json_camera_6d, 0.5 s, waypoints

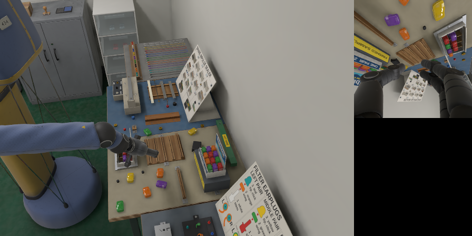R -133 142 1347, 31 19 93, -88 -31 35, 37, tips 0 -30 176, 15 29 178, -15 28 178. Base. Camera 1188, -3 -74 -67
{"arm": {"position": [-0.133, 0.142, 1.347], "rotation": [-0.359, 0.931, -0.069, -0.881, -0.314, 0.355], "gripper": 0.037, "thumb": [0.000, -0.030, 0.176], "index": [0.015, 0.029, 0.178], "middle": [-0.015, 0.028, 0.178]}, "base": [0.000, 0.000, 0.000]}

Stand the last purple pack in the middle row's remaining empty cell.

{"arm": {"position": [-0.093, 0.185, 1.342], "rotation": [0.316, 0.828, -0.464, -0.928, 0.371, 0.031], "gripper": 0.037, "thumb": [0.000, -0.030, 0.176], "index": [0.015, 0.028, 0.178], "middle": [-0.015, 0.028, 0.178]}, "base": [0.000, 0.000, 0.000]}
